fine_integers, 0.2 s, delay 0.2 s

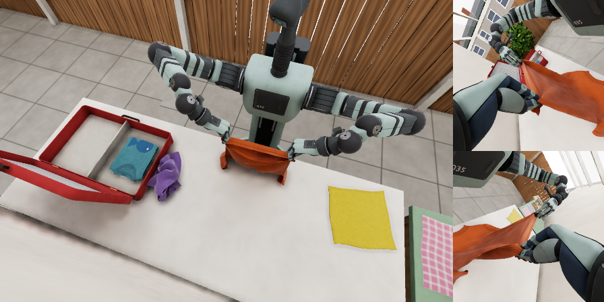R 372 -118 319, 6 23 -97, -6 97 23, 0, tips 13 33 105, 19 43 106, 2 39 106, -11 38 102. L 361 138 318, 7 -22 -97, -4 97 -23, 0, tips 13 -32 105, 20 -40 105, 4 -42 106, -11 -38 102. Base. Camera 826 46 1082, -46 -16 -87, -33 94 0
37220,-11822,31890,-744,30578,3543,0,1264,3295,10542,1879,4286,10575,203,3857,10573,-1061,3822,10249,36062,13795,31835,-797,30531,-3474,0,1329,-3223,10506,2027,-4046,10503,422,-4216,10574,-1091,-3798,10172,0,0,0

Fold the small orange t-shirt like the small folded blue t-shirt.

42259,-11543,26975,-591,30259,2915,0,1506,5973,9295,1580,2696,9878,473,3117,10155,-1060,3816,10249,41089,14058,26925,-851,30182,-2814,17,1556,-5794,9347,1574,-2830,9946,421,-3422,10156,-1088,-3874,10166,-9,5,0
